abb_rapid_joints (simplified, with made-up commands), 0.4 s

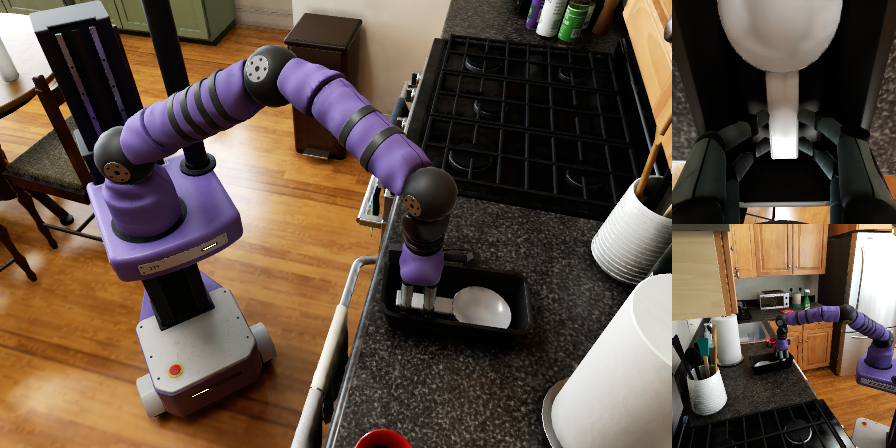R joints -59 55 -51 66 43 74 50, 571 355 30, 3 3 -100, 78 -63 0, 28, tips 18 -22 146, 18 22 146, -18 22 146, -18 -22 146. Torso joints 505. Camera 943 -18 749, -60 34 -72, 49 87 0
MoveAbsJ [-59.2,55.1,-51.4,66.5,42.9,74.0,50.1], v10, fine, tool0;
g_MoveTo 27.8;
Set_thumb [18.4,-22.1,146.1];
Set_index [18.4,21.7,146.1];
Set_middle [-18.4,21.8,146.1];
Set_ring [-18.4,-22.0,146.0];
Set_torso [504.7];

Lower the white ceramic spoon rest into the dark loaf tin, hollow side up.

MoveAbsJ [-59.4,52.5,-53.9,63.7,42.3,79.0,51.1], v150, fine, tool0;
g_MoveTo 32.7;
Set_thumb [18.4,-24.7,146.2];
Set_index [18.4,24.3,146.9];
Set_middle [-18.4,24.4,146.7];
Set_ring [-18.4,-24.6,146.5];
